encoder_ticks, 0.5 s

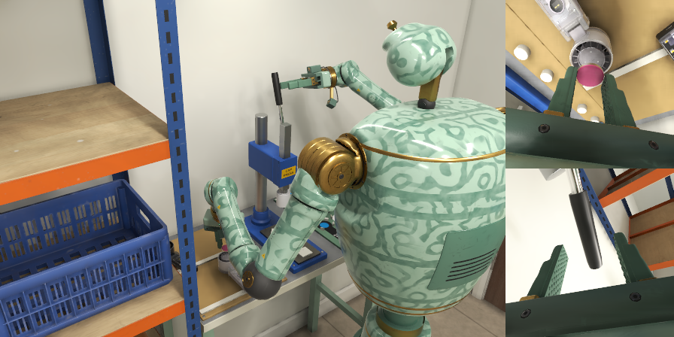R joints 69 12 -42 79 126 -63 -12, 542 82 485, 5 100 -7, -96 7 28, 55. L joints 2 26 9 113 81 -131 17, 372 362 76, 15 -10 -98, 57 82 0, 30. Torso joints 414. Base. Camera -699 732 930, 81 -35 -47, -39 -92 0
2835,2185,1571,2942,3478,1333,1907,55,2072,2347,2145,3334,2974,563,2244,30,414,0,0,2048

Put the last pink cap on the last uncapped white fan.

2834,2185,1571,2942,3479,1333,1907,55,2061,2313,2150,3289,2885,639,2153,25,415,0,0,2048
